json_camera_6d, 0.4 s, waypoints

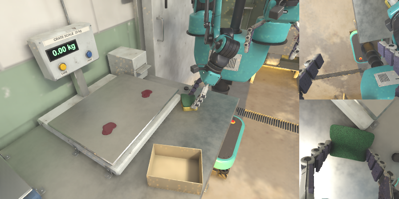R 194 -1 778, -35 74 57, 1 -61 79, 77. L 393 -149 576, 6 79 61, -84 -29 47, 116. Camera 514, -6 -79 -61
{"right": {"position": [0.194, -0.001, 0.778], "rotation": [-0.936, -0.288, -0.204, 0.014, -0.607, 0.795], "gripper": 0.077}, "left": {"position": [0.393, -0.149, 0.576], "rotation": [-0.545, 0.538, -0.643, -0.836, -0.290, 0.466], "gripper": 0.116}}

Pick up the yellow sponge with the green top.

{"right": {"position": [0.198, -0.021, 0.762], "rotation": [-0.938, -0.284, -0.201, 0.014, -0.608, 0.794], "gripper": 0.076}, "left": {"position": [0.393, -0.149, 0.575], "rotation": [-0.545, 0.537, -0.643, -0.836, -0.289, 0.467], "gripper": 0.116}}
